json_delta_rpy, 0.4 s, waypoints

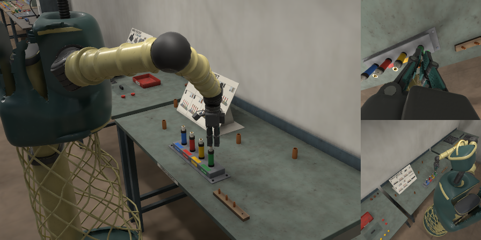R 600 -260 157, 0 0 -100, -34 -94 0, 8. Base. Camera 253 -1682 957, 13 89 -43, 98 -17 -5

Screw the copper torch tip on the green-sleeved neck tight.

{"arm": {"position": {"x": -3.1, "y": -5.4, "z": -0.4}, "rotation": {"roll": 0.1, "pitch": 0.0, "yaw": -30.3}, "grip": 0.00}}
